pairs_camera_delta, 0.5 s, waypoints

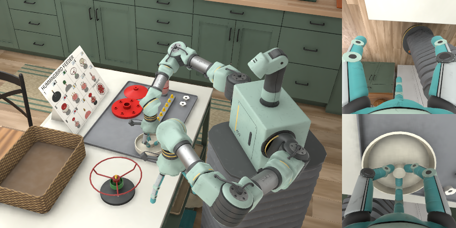R -95 137 1946, -1 78 62, 56 -51 65, 25, tips 0 -20 146, 18 11 146, -18 10 146. L 0 239 1358, -1 78 63, -28 -60 75, 142, tips 0 82 147, 71 -41 147, -71 -41 147. Base. Camera 1362, 1 -78 -63

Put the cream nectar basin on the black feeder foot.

R: position x=-15 y=-77 z=-108 rotation rx=+0.1 ry=-0.1 rz=+0.2 grip=-15 thumb thumb_x=+0 thumb_y=+14 thumb_z=-6 index index_x=-17 index_y=-10 index_z=-9 middle middle_x=+18 middle_y=-10 middle_z=-9 | L: position x=+1 y=+0 z=-1 rotation rx=+0.1 ry=+0.0 rz=+0.1 | base forward=+0 left=+0 turn_left=+0.0
